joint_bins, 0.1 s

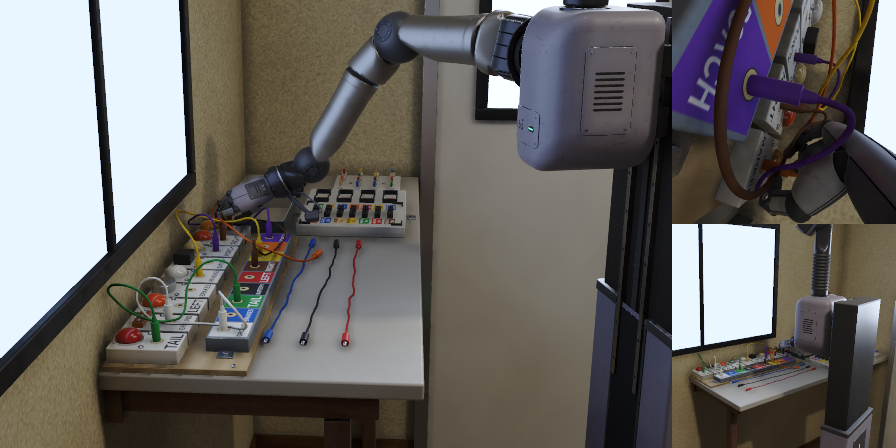R joints 101 58 10 72 -62 33 -45, 533 -510 40, 48 -57 -67, 82 57 11, 12, tips 14 23 90, 14 59 91, 5 37 62, -8 34 57. Torso joints 831. Base. Camera 586 1248 543, -14 -95 -28, -99 15 0

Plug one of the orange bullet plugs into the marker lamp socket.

154 119 100 147 141 135 124 36 128 128 128 128 128 128 128 128 128 127 128 128 127 128 128 128
